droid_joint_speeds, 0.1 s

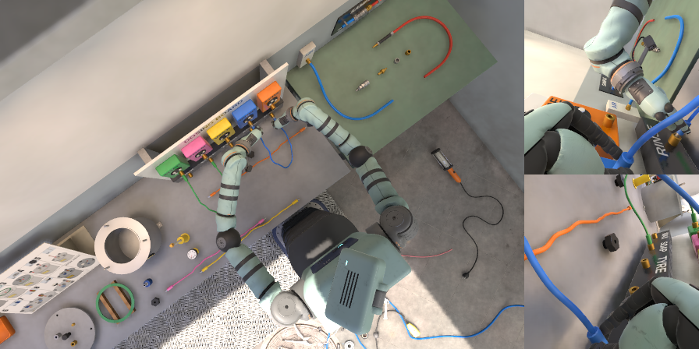R joints 54 28 -18 62 92 -82 -59, 647 -172 61, 40 -1 -92, 3 100 0, 5, tips 12 26 104, 14 50 106, 6 38 52. L joints 75 25 -49 64 101 -49 -41, 646 -58 191, 43 -28 -86, -5 94 -33, 5, tips 12 -26 104, 13 -51 106, 6 -38 53. Torso joints 245. Base. Camera 421 56 1323, 6 -3 -100, -60 -80 -1

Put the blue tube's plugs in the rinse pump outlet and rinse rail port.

[-0.18, 0.04, -0.02, 0.27, -0.04, 0.02, 0.11, 0.86, 0.000, 0.000, 0.000, -0.001, 0.012, 0.000, 0.000, -0.003, 0.036, -0.11, 0.11, -0.08, 0.34, -0.21, 0.10, 0.26, 0.86, 0.000, 0.000, 0.000, 0.000, -0.012, 0.000, 0.000, 0.000, 0.036, 0.000, 0.000, 0.000, 0.00]
